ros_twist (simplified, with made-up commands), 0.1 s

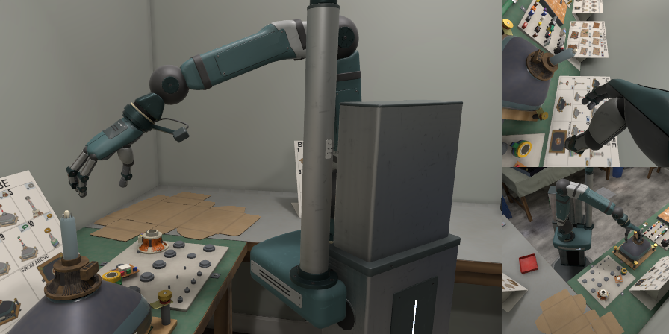R 215 483 278, 40 9 -91, -19 98 2, 68, tips 15 5 124, 24 88 126, 6 89 125. Base. Camera -579 631 473, 83 -51 -21, -52 -85 0

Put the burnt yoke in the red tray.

twist: {linear: {x: -0.180, y: 0.119, z: 0.068}, angular: {x: 0.01, y: -0.19, z: 0.57}}
gripper: {position: 0.069}
thumb: {thumb_x: 0.000, thumb_y: 0.000, thumb_z: 0.000}
index: {index_x: 0.000, index_y: 0.000, index_z: 0.000}
middle: {middle_x: 0.000, middle_y: 0.000, middle_z: 0.000}
cmd_vel: {linear: {x: 0.000, y: 0.000}, angular: {z: 0.00}}
